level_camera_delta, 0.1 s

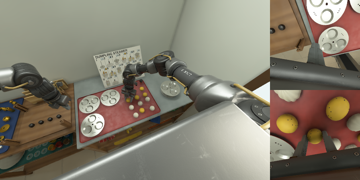R -56 721 414, -8 98 -19, 92 0 -39, 40. L -423 559 264, 0 100 0, 99 0 -14, 0. Base. Head -22 54. Camera 746, 0 81 58, 100 0 0

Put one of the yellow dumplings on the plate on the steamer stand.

R500496500500500500495 L500500500500500500501 B500500500 E500500
